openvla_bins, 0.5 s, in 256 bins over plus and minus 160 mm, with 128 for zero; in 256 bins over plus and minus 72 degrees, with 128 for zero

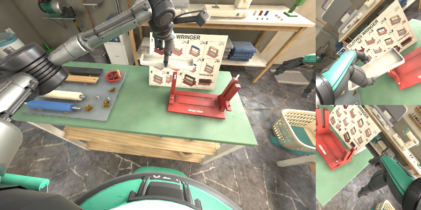R 482 -81 411, 0 58 82, -26 -79 56, 96, tips 15 -12 123, 21 106 124, 4 106 125, -13 107 122, -28 104 102. L 38 -191 466, 1 58 81, -16 81 -57, 53, tips 15 -14 124, 24 -82 125, 6 -82 125, -10 -42 56, -22 -42 51. Base. Head 6 50. Camera 545, -1 -58 -82

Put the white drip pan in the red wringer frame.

128 128 128 128 128 128 255 128 128 128 128 128 128 128 128 128 128 128 128 128 128 128 230 142 124 128 128 128 101 128 128 128 128 128 128 128 128 128 128 128 128 128 128 128 128 128 128 128 128
